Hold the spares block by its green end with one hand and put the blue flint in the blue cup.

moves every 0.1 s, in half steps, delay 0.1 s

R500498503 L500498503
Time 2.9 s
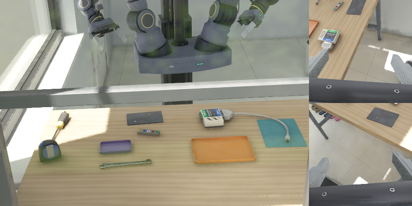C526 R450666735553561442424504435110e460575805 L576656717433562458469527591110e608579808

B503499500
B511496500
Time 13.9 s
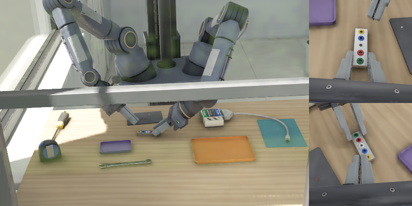C526 R474705630569563465454500411002e405604688 L490712625422562510512500599024e566620665

hold
R501498502
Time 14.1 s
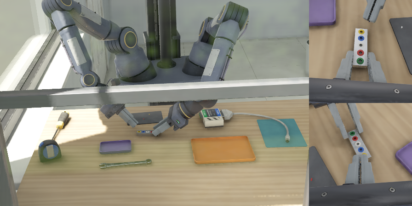C526 R473707629569563465454500411002e405606687 L490712625422562510512500599024e566620665

hold
R503498500
R510498496
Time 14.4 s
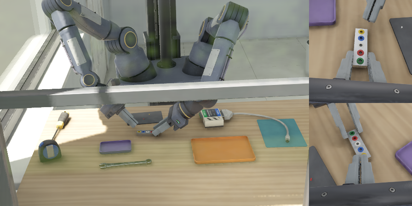C526 R473707629569563465454500411002e405606687 L490712625422562510512500599024e566620665

R520500493
R528502489
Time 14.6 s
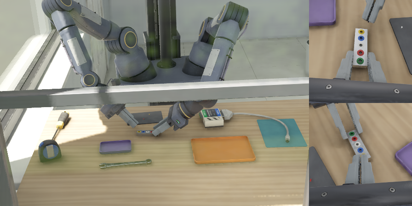C526 R474707629569563464454500411002e405606686 L490712625422562510512500599024e566620665

R528502486
R525504489
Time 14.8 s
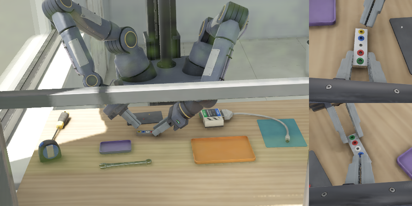C526 R477707627569563465454500411002e405608684 L490712625422562510512500599024e566620665

R520506493
R514506495
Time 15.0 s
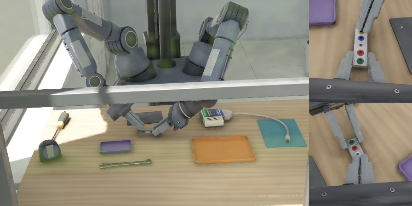C526 R480708626569563465454500411002e406609682 L490712625422562510512500599024e566620665

R509506498
hold
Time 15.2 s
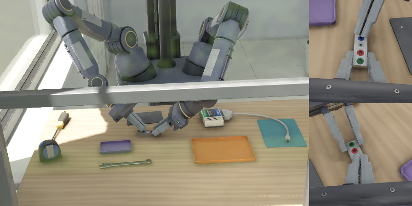C526 R482709625569563465454500411002e406611680 L490712625422562510512500599024e566620665

R501500502
hold
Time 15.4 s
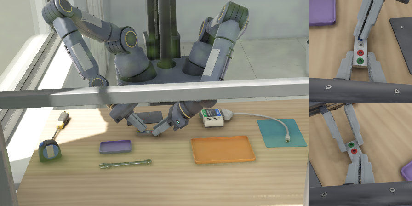C526 R482709625569563465454500411002e406611680 L490712625422562510512500599024e566620665

hold
R501498502500500500512
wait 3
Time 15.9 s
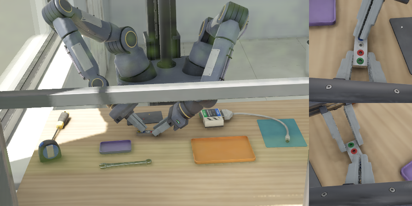C526 R482709625569563465454500411002e406611680 L490712625422562510512500599024e566620665

hold
hold
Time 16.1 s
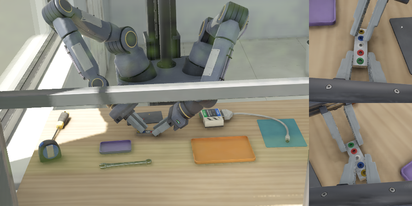C526 R482709625569563465454500411014e406611680 L490712625422562510512500599024e566620665

hold
hold
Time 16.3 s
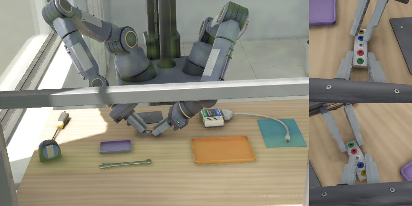C526 R482709625569563465454500411014e406611680 L490712625422562510512500599024e566620665

R500488503500500500531 L501500502500500500521
R497476505
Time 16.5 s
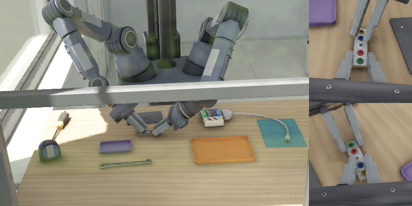C526 R482709625569563465454500411014e406611680 L490712625422562510512500599024e566620665

R491464508
R485456510 L501496502
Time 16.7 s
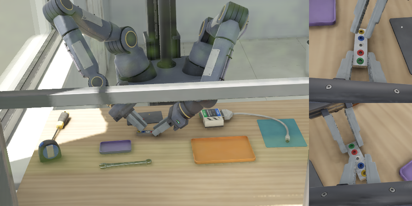C526 R481707625569563465454500411014e407609681 L490712625422562510512500599027e566620665

R479448513 L504482502
R475446517 L510468502
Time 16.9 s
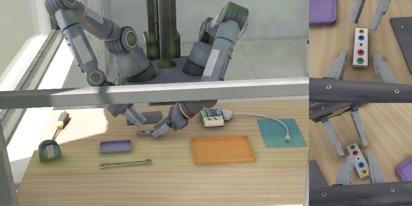C526 R480702626569563465454500411031e409603685 L490712624422562510512499599045e566620665

R472450519 L518452500
R470456518 L527442498
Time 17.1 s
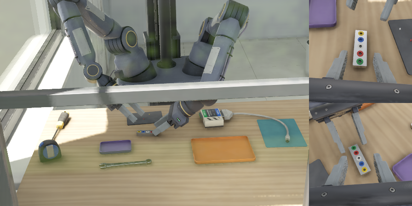C526 R477696627569563464454500411045e412597690 L491708625422562510512500599045e567617667

R473466515 L536440498
R477474513 L541442498
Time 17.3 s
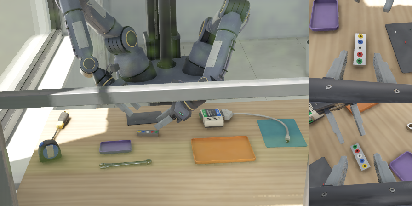C526 R472690630569563464454500411045e415591697 L495700624422562510512500599045e569611671

R481480512 L543450497
R487486509 L537462497
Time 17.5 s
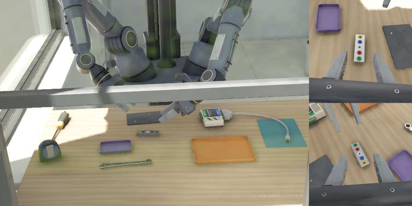C526 R470689631569563465454500411045e415590699 L498696624422562510512500599045e570609672

R494492505 L528472499
L521482500
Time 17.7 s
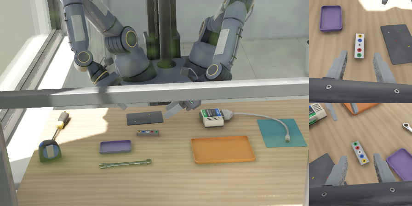C526 R469687632569563465454500411045e416589701 L502691623422562510512500599045e572607674

L511492501
hold
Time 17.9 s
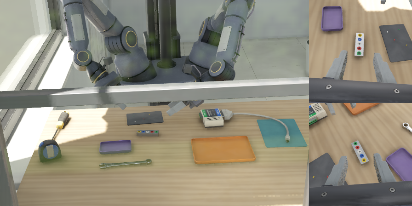C526 R468687632569563465454500411045e416589701 L505689623422562510512500599045e573606676

L501498502
hold
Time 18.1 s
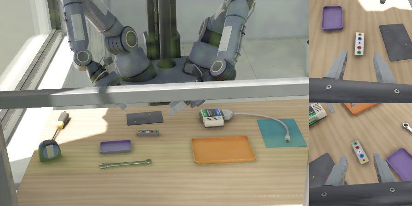C526 R468687632569563465454500411045e416589701 L505689623422562510512500599045e574606676

hold
hold
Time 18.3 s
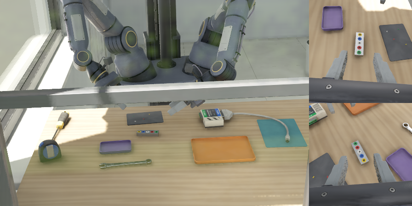C526 R468687632569563465454500411045e416589701 L505689623422562510512500599045e574606676

hold
hold
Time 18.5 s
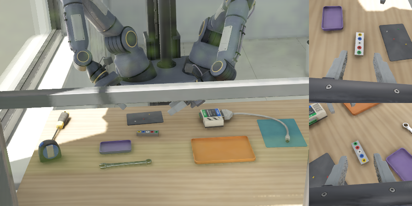C526 R468687632569563465454500411045e416589701 L505689623422562510512500599045e574606676

hold
hold
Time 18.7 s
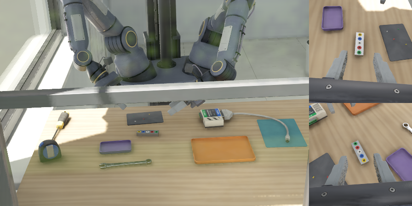C526 R468687632569563465454500411045e416589701 L505689623422562510512500599045e574606676

done
